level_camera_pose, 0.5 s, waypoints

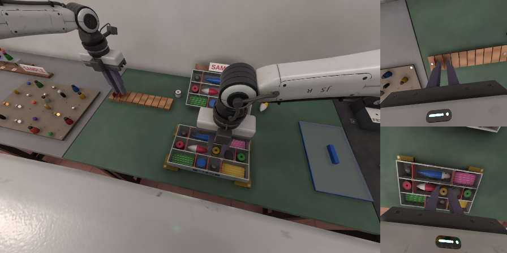R 83 441 203, 0 100 0, 97 0 -22, 28. L -289 440 467, 0 100 0, 97 0 -23, 17. Base. Camera 483, 0 84 55, 100 0 0
R521610301500600500597500478028 L428610367500600500597500477017 B500500500

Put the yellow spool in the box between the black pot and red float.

R521612301500600500597500478031 L428610367500600500597500478000
